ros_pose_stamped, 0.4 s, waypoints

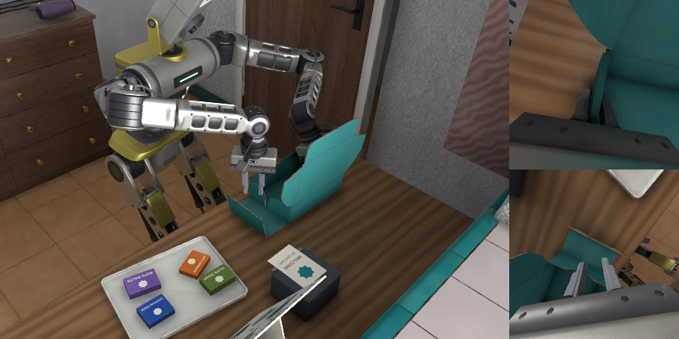R 462 -135 111, 1 1 -100, -85 -53 -1, 29. L 529 141 21, 53 -3 -84, -14 -99 -5, 18. Base. Camera 1043 -920 928, -47 64 -61, 79 61 3
right_pose: {position: {x: 0.4615, y: -0.1348, z: 0.1108}, orientation: {x: -0.875, y: 0.484, z: -0.001, w: 0.007}}
right_gripper: {position: 0.0289}
left_pose: {position: {x: 0.5293, y: 0.1413, z: 0.0209}, orientation: {x: -0.958, y: 0.073, z: -0.279, w: 0.004}}
left_gripper: {position: 0.0176}
base: {forward: 0.0000, left: 0.0000, turn_left: 0.000}

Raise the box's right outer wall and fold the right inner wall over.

right_pose: {position: {x: 0.4536, y: -0.1965, z: 0.0985}, orientation: {x: -0.984, y: 0.166, z: -0.006, w: 0.064}}
right_gripper: {position: 0.0002}
left_pose: {position: {x: 0.5321, y: 0.1431, z: 0.0016}, orientation: {x: -0.955, y: 0.071, z: -0.287, w: 0.007}}
base: {forward: -0.0001, left: 0.0000, turn_left: 0.000}
